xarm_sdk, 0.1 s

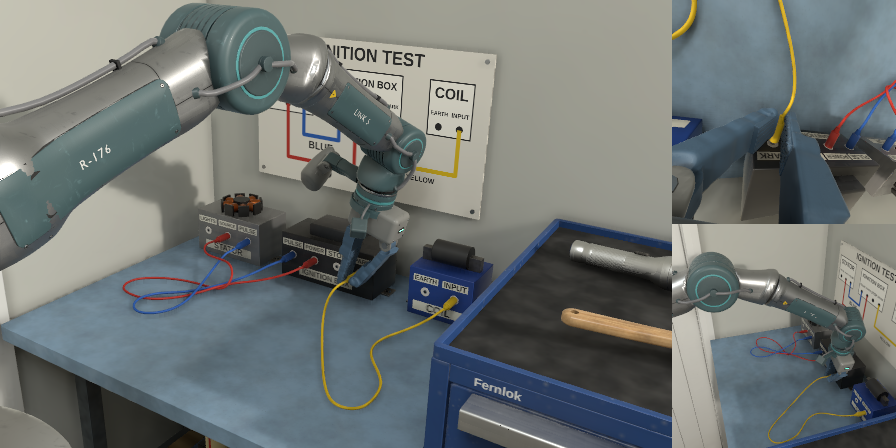R 754 66 850, -2 27 -96, -6 96 28, 9. Base. Camera -113 -529 1351, 76 54 -36, 59 -81 3
arm.set_servo_cartesian([754.2, 66.4, 850.1, 164.0, -0.4, -176.5])
arm.set_gripper_position(81)
base.move(0.0, 0.0, 0.0)

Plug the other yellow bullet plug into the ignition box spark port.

arm.set_servo_cartesian([756.7, 66.1, 850.3, 163.9, 0.0, -176.5])
arm.set_gripper_position(148)
